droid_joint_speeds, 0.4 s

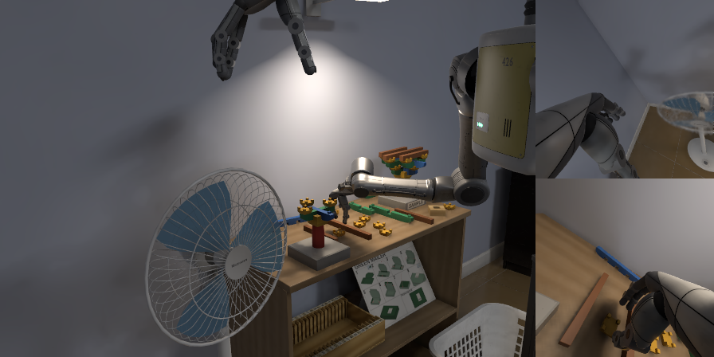R joints -15 20 12 106 -8 -71 55, 376 -588 71, 0 -1 -100, 48 -87 1, 45, tips 14 20 134, 25 81 135, 7 81 136, -11 43 72. L joints -49 136 71 116 92 -63 63, 600 269 630, 0 0 -100, -100 0 0, 104, tips 9 10 133, 25 -112 135, 6 -113 135, -11 -113 131. Torso joints 887. Base. Camera 585 893 629, 3 -97 -26, -100 -2 -5

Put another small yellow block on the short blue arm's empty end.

[0.00, -0.04, -0.01, -0.12, -0.04, 0.13, 0.03, 0.57, 0.000, 0.000, 0.000, 0.000, 0.000, 0.000, 0.000, 0.000, 0.000, 0.000, 0.000, 0.000, 0.00, 0.00, 0.00, 0.00, 0.00, 0.00, 0.00, 0.00, 0.000, 0.000, 0.000, 0.000, 0.000, 0.000, 0.000, 0.000, 0.000, 0.000, 0.000, 0.000, 0.000, 0.000, 0.000, 0.000]
